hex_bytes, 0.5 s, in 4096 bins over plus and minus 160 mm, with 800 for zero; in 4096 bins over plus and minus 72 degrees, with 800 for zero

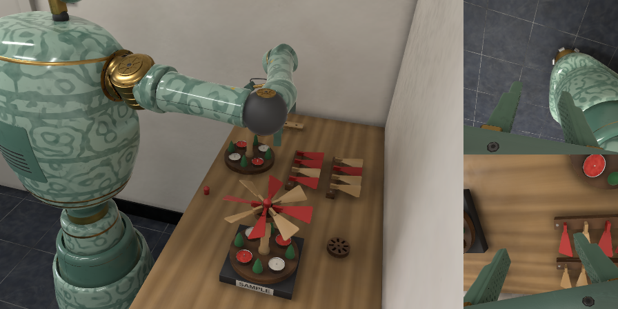R 131 635 969, 3 99 -16, 17 15 97, 76. L -697 832 1257, 0 100 0, 97 0 -25, 44. Base. Camera 1631, 0 59 81, 100 0 0

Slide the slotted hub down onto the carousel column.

36A3799CE8627BBAF64F28008008008008008009A5800800800
